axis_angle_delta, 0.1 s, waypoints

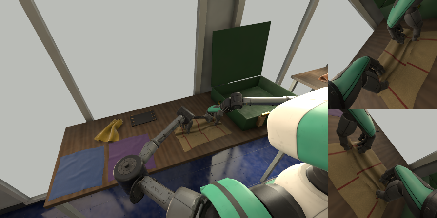R 562 -77 41, -3 -1 -100, 91 40 -3, 25, tips 15 27 125, 21 66 126, 4 67 125, -13 67 121, -28 70 110. L 557 79 42, -4 2 -100, -91 41 4, 24, tips 15 -27 124, 21 -66 125, 4 -66 125, -13 -66 122, -28 -68 109. Base. Camera 7 337 700, 75 -18 -63, -29 -95 -8

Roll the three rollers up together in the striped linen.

right position: 0.9 0.0 0.0; rotation: 0.48 -0.88 -0.07 0.9; gripper: 2.1; thumb: 0.0 0.2 0.0; index: 0.0 -0.3 -0.1; middle: 0.0 -0.1 0.0; ring: 0.0 -0.2 0.0; little: 0.0 -0.3 0.0
left position: 0.6 0.0 0.0; rotation: -0.55 -0.83 0.00 0.7; gripper: 2.2; thumb: 0.0 0.0 0.0; index: 0.1 0.0 0.0; middle: 0.0 0.2 0.0; ring: 0.0 0.1 0.0; little: 0.0 0.2 0.0
base: 0.0 0.0 0.0
